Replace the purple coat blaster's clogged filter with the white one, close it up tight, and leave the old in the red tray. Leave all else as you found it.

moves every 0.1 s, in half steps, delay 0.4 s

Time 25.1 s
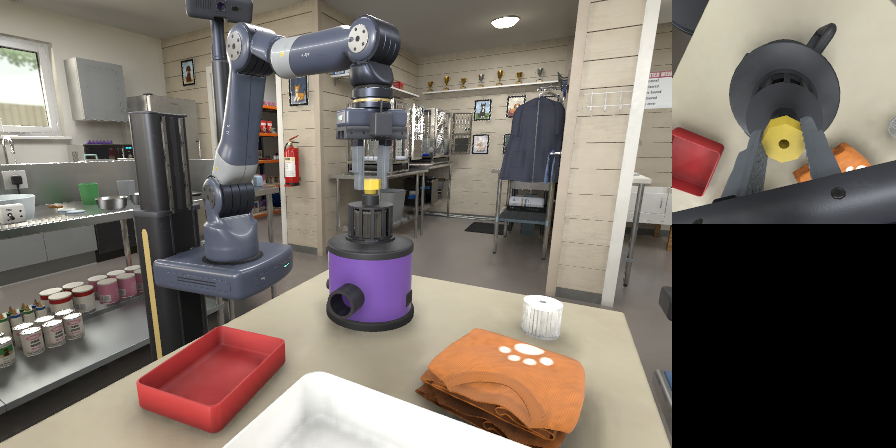C512 R521519407500600499584501554032e460449466

R499498502503386499500
R499498502503386499500
R499498502503386499500
R499496502502388501500
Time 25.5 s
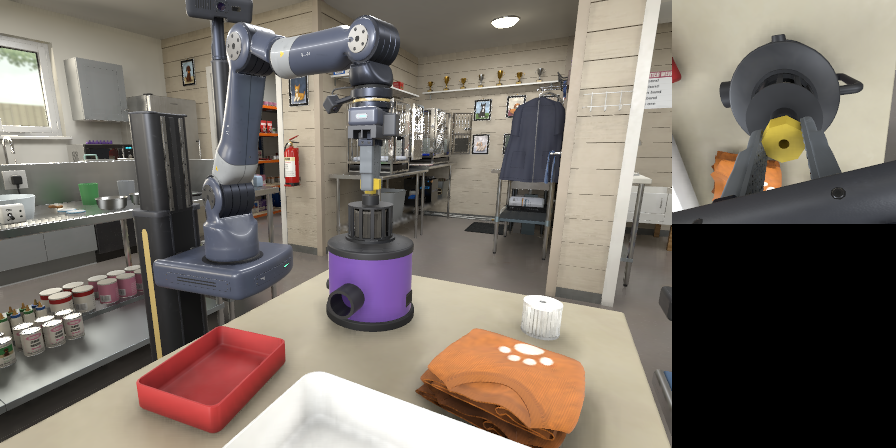C512 R521519407500600499504501600032e460449466

R499496502502388501500
R499496502502386501500
R499494502502384501500
R499494502502386501500
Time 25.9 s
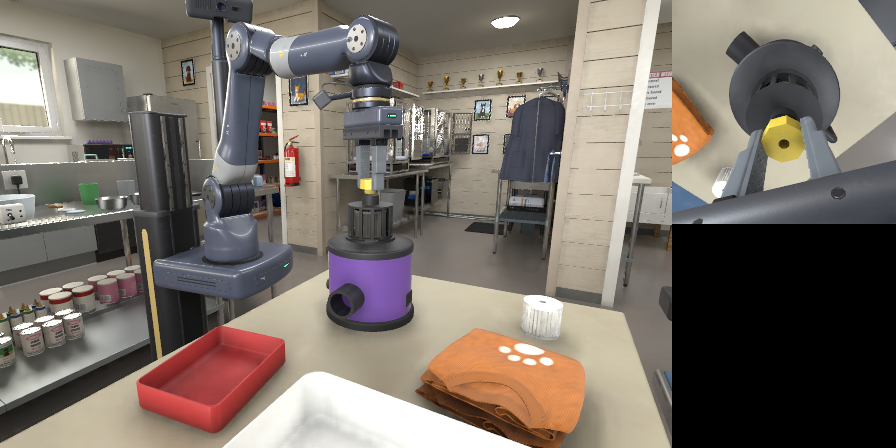C512 R521519407500600499435501576032e460449466

R499494502502386501500
R497496501500396500500
R497498501500432500500
hold
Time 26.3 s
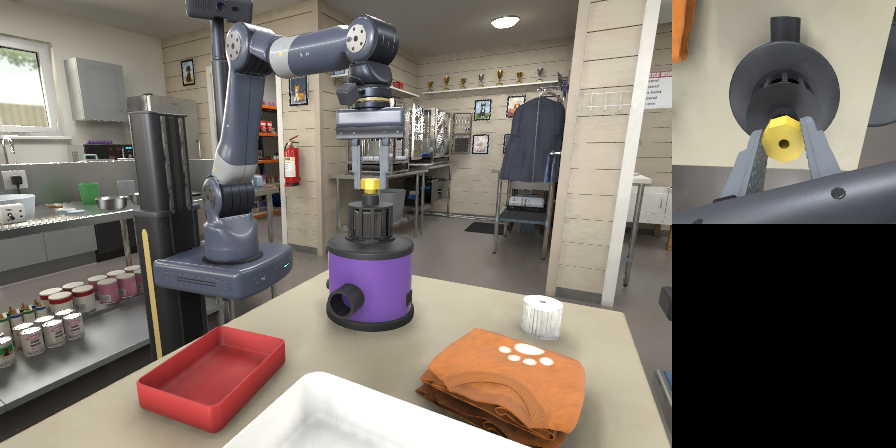C512 R521519407501600499400501500032e460449466

R499500502500496500500
hold
hold
R500472500500510500500
